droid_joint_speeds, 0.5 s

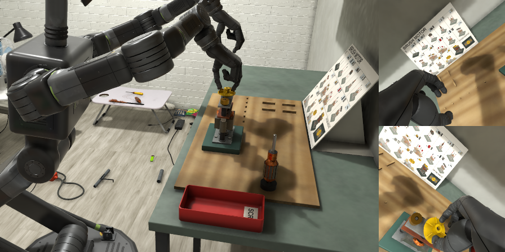R joints 122 13 -93 86 -104 89 -98, 562 7 206, 0 0 -100, 99 -17 0, 17, tips 15 24 124, 15 69 125, 6 43 75, -10 40 66, -21 39 60. L joints 112 52 -72 86 82 -85 23, 585 286 254, 0 -1 -100, -98 21 0, 36, tips 15 -21 124, 24 -72 126, 6 -72 125, -10 -40 66, -21 -39 59. Torso joints 193. Base. Camera 452 -1085 601, 0 90 -44, 100 1 2

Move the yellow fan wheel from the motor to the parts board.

[-0.02, 0.00, -0.01, 0.02, -0.02, -0.01, 0.02, 0.87, 0.000, 0.007, 0.000, 0.000, -0.007, 0.000, 0.000, 0.000, 0.000, 0.000, 0.000, 0.000, 0.000, 0.000, 0.000, 0.00, 0.00, 0.00, 0.00, 0.00, 0.00, 0.00, 0.62, 0.000, 0.000, 0.000, 0.000, 0.000, 0.000, 0.000, 0.000, 0.000, 0.000, 0.000, 0.000, 0.000, 0.000, 0.000, 0.000, 0.000, 0.000, 0.000]
